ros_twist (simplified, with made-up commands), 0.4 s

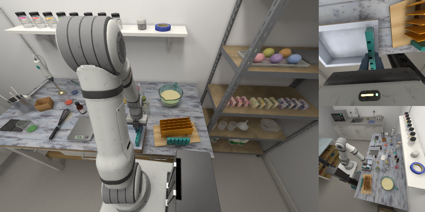R 98 -295 123, 0 17 -99, -100 -2 -1, 17. Base. Head -84 47. Camera -68 71 757, 7 -68 -73, -99 -11 0

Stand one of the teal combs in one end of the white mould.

twist: {linear: {x: -0.002, y: 0.000, z: -0.034}, angular: {x: 0.00, y: 0.00, z: 0.00}}
gripper: {position: 0.000}
cmd_vel: {linear: {x: 0.000, y: 0.000}, angular: {z: 0.000}}
head: {pan: 0.00, tilt: 0.00}
